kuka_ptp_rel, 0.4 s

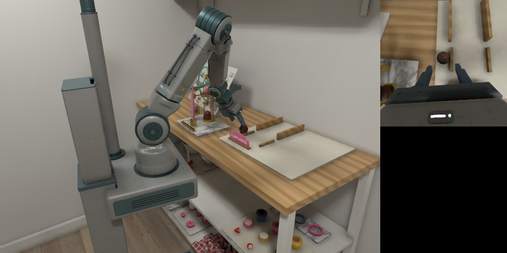R joints 11 33 48 128 -106 29 -74, 514 221 950, 52 15 -84, 28 -96 0, 58. Torso joints 548. Base. Camera -108 -881 1464, 30 87 -39, 94 -35 -5

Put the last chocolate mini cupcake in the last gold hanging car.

PTP_REL {A1 -0.60, A2 1.94, A3 -0.69, A4 -1.05, A5 -1.54, A6 0.67, A7 0.58}
